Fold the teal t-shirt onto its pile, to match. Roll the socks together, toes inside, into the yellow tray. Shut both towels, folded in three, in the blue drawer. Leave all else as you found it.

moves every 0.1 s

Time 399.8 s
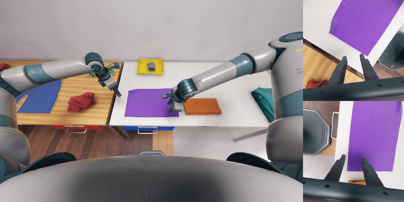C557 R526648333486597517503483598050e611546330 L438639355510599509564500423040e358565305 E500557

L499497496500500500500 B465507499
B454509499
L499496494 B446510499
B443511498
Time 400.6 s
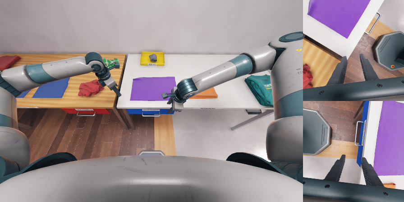C557 R526648335486597518503482598050e612546332 L438638357510599509564500423040e359566308 E500557

B488502500
hold
hold
hold
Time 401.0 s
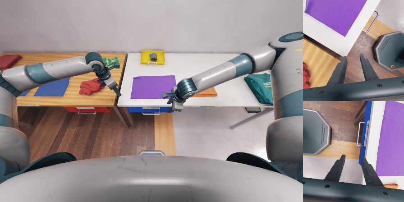C557 R526649334486597518503483598050e611546331 L438639357510599508564500423040e359566307 E500557

hold
hold
hold
hold
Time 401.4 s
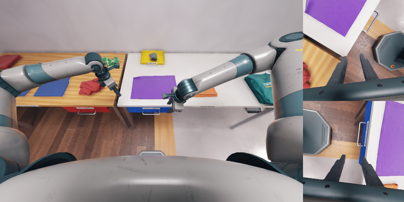C557 R526648334486597518503482598050e611546331 L438638356510599509564500423040e358565307 E500557

hold
hold
hold
hold
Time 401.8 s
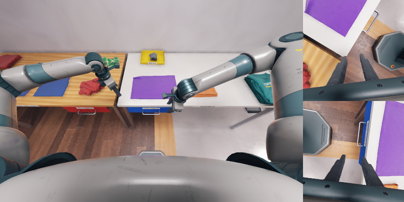C557 R526648333486597518503483598050e611546330 L438639356510599508564500423040e358565306 E500557

hold
hold
R496507500501500500500
R491517502502500499495
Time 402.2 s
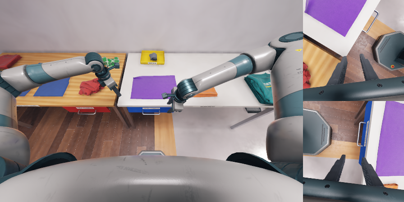C557 R526649334486597518503482598050e611547331 L438638356510599509564500423040e358565307 E500557

R485529504504500499500
R480539506506500498500
R477545507507500498500
R476547507507501498494e463544511
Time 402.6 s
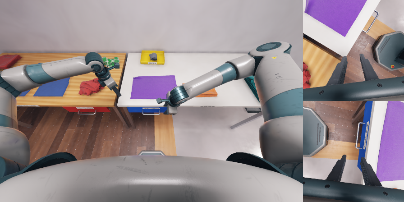C557 R520660336488597523502477597045e603558334 L438638356510599509564500423040e358565307 E500557

R476547507507501498500
R477547507507500498500
R478547506507500498500
R478547507507500499500
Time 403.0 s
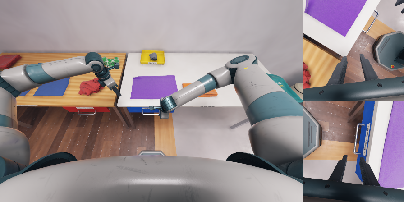C557 R512676338491595530502470595039e591572336 L438638356510599509564500423040e359565307 E500557

R479547510505500499500e470539497
R481547513e471533497
R482547517e473529496
R484546520501500500495e476527495
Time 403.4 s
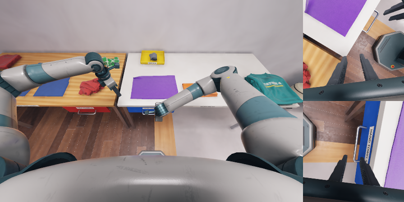C557 R506690342492594534502466594039e581584335 L438638356510599509564500423040e359565307 E500557

R488539519e480522495
R491530516
R495518510
hold
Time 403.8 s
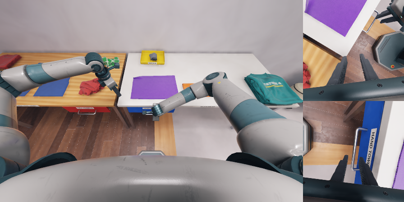C557 R501703348492594534502466594034e575591334 L438639356510599509564500423040e359565307 E500557

hold
hold
R501499500
hold
R500501501
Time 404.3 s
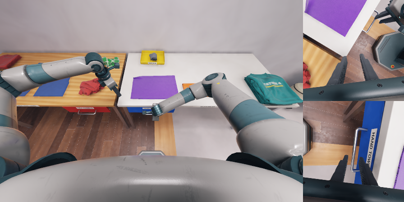C557 R501704349492594534502466594034e575591334 L438639356510599509564500423040e359565307 E500557

R499506502
R498513504
R497519506500500501500
R495524508
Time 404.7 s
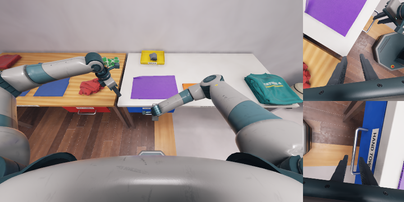C557 R500709350492594534502466594034e574593333 L438639356510599509564500423040e359565307 E500557

R494526509
R495524509
R496520507e487511496
R498514505
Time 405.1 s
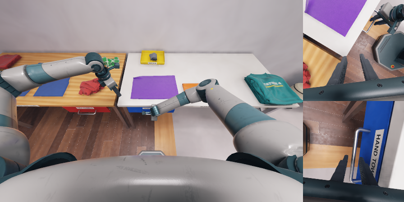C557 R498717353491594534502466594034e570598331 L438639356510599509564500423040e359565307 E500557

hold
hold
hold
hold
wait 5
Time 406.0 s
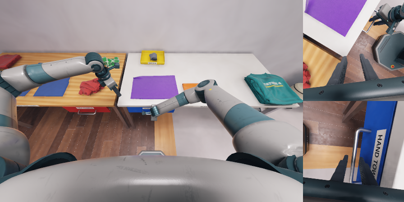C557 R498718354491594534502466594034e569599330 L438638356510599509564500423040e359565307 E500557

R501499499500500500466
hold
hold
hold
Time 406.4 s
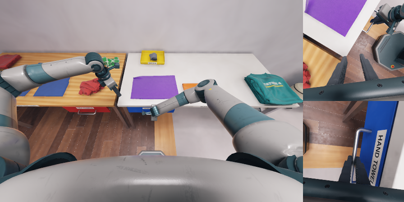C557 R498718354491594534500466594012e568599331 L438638356510599509564500423040e359565307 E500557

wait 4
R501499498
R501499496
R501499493
R501499491
R501499488
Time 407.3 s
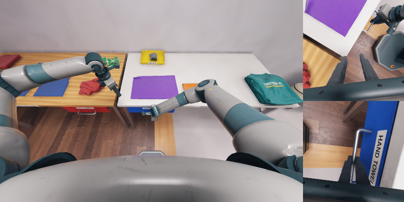C557 R498718353491593534500466594012e569599330 L439639356510599508564500423040e359565306 E500557

R501499486
R501499484
R501499482
R501499484
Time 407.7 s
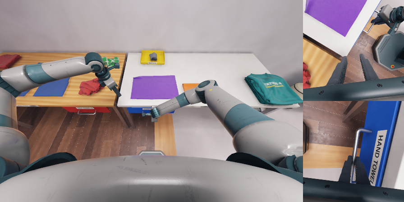C557 R498718351491593535500465594012e570600329 L439639355510599509564500423040e359565306 E500557

hold
hold
hold
R501499488
R501499484
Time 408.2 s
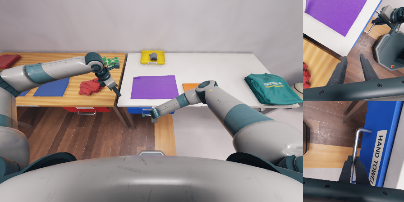C557 R498718350491593535500465594012e570600329 L439639355510599509564500423040e359565306 E500557

R501499480
R501499477
R501499474
R501499472e502506496
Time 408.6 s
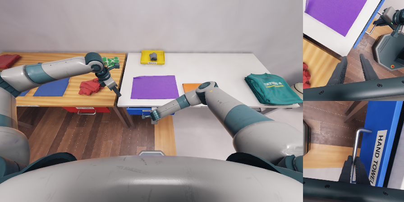C557 R499718346491593535500465594012e571601328 L439639355510599509564500423040e359565306 E500557

R501499469e502506496
R501499467e502507495
R501500466e502509494
R501500466
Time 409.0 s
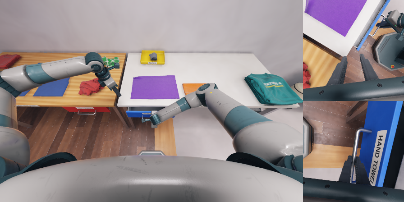C557 R499718339491593535500464593012e571603327 L439639355510599509564500423040e359565306 E500557

R501500466e507515489
R502500465e511520484
R502500465e511520484
R502500466e508516487
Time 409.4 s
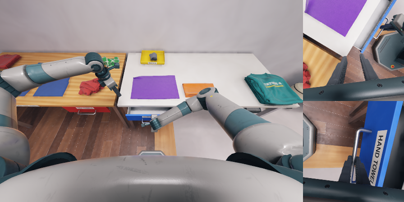C557 R499718331491593536500464593012e573608323 L439639355510599509564500423040e359565306 E500557

R502500466e505513490
R502500466e503511491
R502500465
R502500465
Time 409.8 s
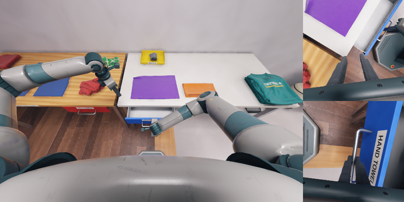C557 R499718323491593536500464593012e574611321 L439638355510599509564500423040e359565306 E500557

R502500465
R502500465
R502500467
R502500470
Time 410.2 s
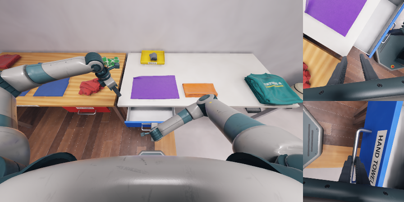C557 R499718316491593536500464593012e574615318 L439639355510599509564500423040e359565306 E500557

R502500474
R502500478e500505496
R502500482
hold
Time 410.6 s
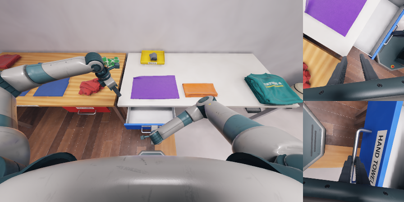C557 R499718311491593536500464593012e574616317 L439639356510599509564500423040e359565306 E500557

hold
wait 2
R502500489
R502500487
R502500485
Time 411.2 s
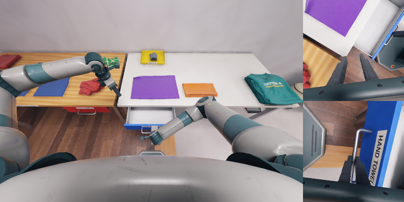C557 R499718310491593536500464593012e573617317 L439638356510599509564500423040e359565306 E500557

R502500483
R502500482
R502500482
R502500482
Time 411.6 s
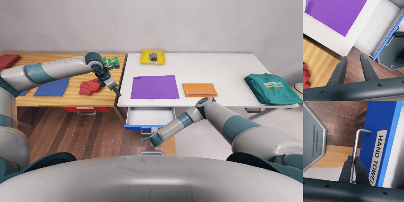C557 R499718308491593536500464593012e573618316 L439638356510599509564500423040e359565306 E500557

R502500482
R502500482
R502500482
R502500482
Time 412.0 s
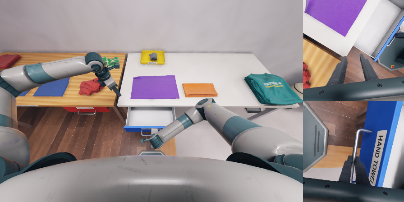C557 R499718306491593536500464593012e573619315 L439638356510599509564500423040e359565306 E500557

R502500482
R502500482
R502500482
R502500482
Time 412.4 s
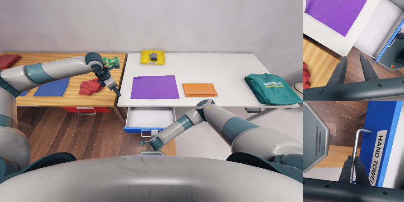C557 R499718303491593536500464593012e573620314 L439638356510599509564500423040e359565306 E500557

R502500483
R502500483
R502500483e500503497
R502500482
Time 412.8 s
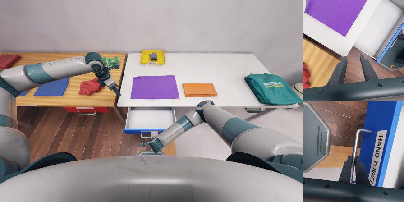C557 R499718301491593536500464593012e573621313 L439638356510599509564500423040e359565306 E500557

R502500482
R502500483
R502500483
R502500483e505507491
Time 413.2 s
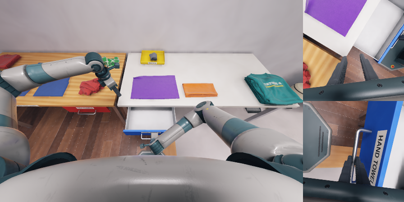C557 R499718298491593536500464593012e572622312 L439638356510599509564500423040e359565306 E500557

R502500482e507509489
R502500482e507509488
R502500482e507509489
R502500483e507508489
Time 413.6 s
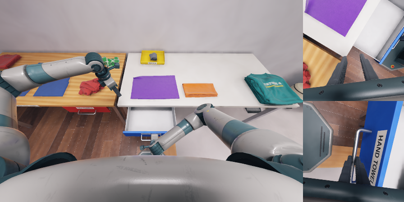C557 R499718296491593536500464593012e573624310 L439639356510599509564500423040e359565306 E500557

R502500483e507509489
R502500482
R502500482
R502500483
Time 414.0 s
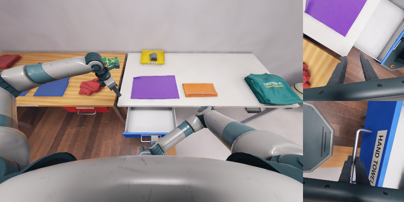C557 R499718293491593536500464593012e574626307 L439639356510599509564500423040e359565306 E500557

R503500483
R503500483
R503500482
R503500482
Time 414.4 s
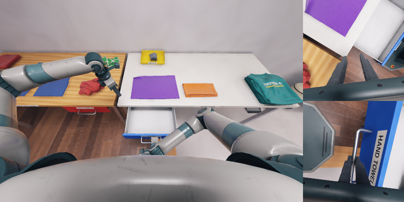C557 R499718291491593536500464593012e574627306 L439638356510599509564500423040e359565306 E500557

R503500482
R503500483
R503500483
R503500482
